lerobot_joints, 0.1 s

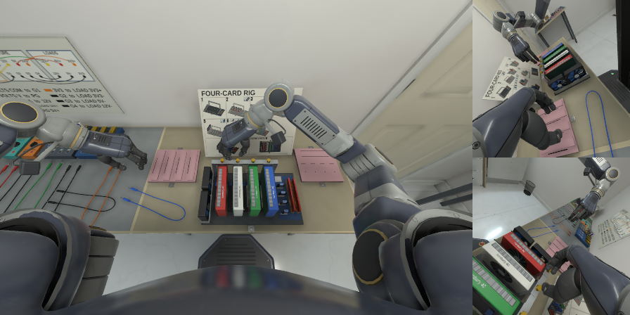R joints 27 64 -67 97 88 -85 -37, 400 4 200, 1 -1 -100, -18 98 -1, 24, tips 15 27 124, 24 66 125, 7 66 125, -10 40 66, -21 39 59. L joints 92 93 -93 100 128 -76 -77, 351 333 208, 0 0 -100, -18 98 0, 39, tips 15 -20 124, 23 -73 125, 7 -74 125, -10 -40 66, -21 -39 59. Torso joints 618. Base. Head 0 57. Camera 103 1 646, 54 0 -84, 0 -100 0
{"right_j1.pos": 27.0, "right_j2.pos": 64.0, "right_j3.pos": -67.0, "right_j4.pos": 97.1, "right_j5.pos": 87.7, "right_j6.pos": -84.7, "right_j7.pos": -37.5, "right_grip.pos": 25, "right_thumb_x.pos": 15.2, "right_thumb_y.pos": 27.3, "right_thumb_z.pos": 124.4, "right_index_x.pos": 23.5, "right_index_y.pos": 66.2, "right_index_z.pos": 125.4, "right_middle_x.pos": 6.6, "right_middle_y.pos": 66.2, "right_middle_z.pos": 125.5, "right_ring_x.pos": -9.7, "right_ring_y.pos": 40.4, "right_ring_z.pos": 65.9, "right_little_x.pos": -21.5, "right_little_y.pos": 39.4, "right_little_z.pos": 59.5, "left_j1.pos": 92.2, "left_j2.pos": 92.7, "left_j3.pos": -92.7, "left_j4.pos": 100.5, "left_j5.pos": 128.0, "left_j6.pos": -76.4, "left_j7.pos": -77.2, "left_grip.pos": 41, "left_thumb_x.pos": 14.9, "left_thumb_y.pos": -19.6, "left_thumb_z.pos": 124.2, "left_index_x.pos": 23.3, "left_index_y.pos": -73.4, "left_index_z.pos": 125.5, "left_middle_x.pos": 6.6, "left_middle_y.pos": -73.7, "left_middle_z.pos": 124.9, "left_ring_x.pos": -9.9, "left_ring_y.pos": -39.8, "left_ring_z.pos": 66.1, "left_little_x.pos": -21.3, "left_little_y.pos": -38.6, "left_little_z.pos": 59.5, "t1.pos": 618.2, "forward.pos": 0.0, "left.pos": 0.0, "turn_left.pos": 0.0, "pan.pos": -0.1, "tilt.pos": 57.3}

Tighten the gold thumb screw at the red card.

{"right_j1.pos": 19.7, "right_j2.pos": 65.2, "right_j3.pos": -66.3, "right_j4.pos": 88.6, "right_j5.pos": 90.5, "right_j6.pos": -85.5, "right_j7.pos": -47.0, "right_grip.pos": 25, "right_thumb_x.pos": 15.5, "right_thumb_y.pos": 27.0, "right_thumb_z.pos": 124.6, "right_index_x.pos": 23.5, "right_index_y.pos": 66.1, "right_index_z.pos": 125.8, "right_middle_x.pos": 6.6, "right_middle_y.pos": 66.1, "right_middle_z.pos": 125.5, "right_ring_x.pos": -9.7, "right_ring_y.pos": 40.4, "right_ring_z.pos": 65.9, "right_little_x.pos": -21.3, "right_little_y.pos": 39.4, "right_little_z.pos": 59.6, "left_j1.pos": 92.2, "left_j2.pos": 92.7, "left_j3.pos": -92.7, "left_j4.pos": 100.5, "left_j5.pos": 128.1, "left_j6.pos": -76.4, "left_j7.pos": -77.2, "left_grip.pos": 40, "left_thumb_x.pos": 14.8, "left_thumb_y.pos": -19.8, "left_thumb_z.pos": 124.1, "left_index_x.pos": 23.3, "left_index_y.pos": -73.4, "left_index_z.pos": 125.5, "left_middle_x.pos": 6.6, "left_middle_y.pos": -73.5, "left_middle_z.pos": 124.9, "left_ring_x.pos": -9.9, "left_ring_y.pos": -39.7, "left_ring_z.pos": 66.2, "left_little_x.pos": -20.5, "left_little_y.pos": -39.2, "left_little_z.pos": 59.8, "t1.pos": 618.2, "forward.pos": -0.1, "left.pos": -0.1, "turn_left.pos": 0.0, "pan.pos": -0.2, "tilt.pos": 57.2}
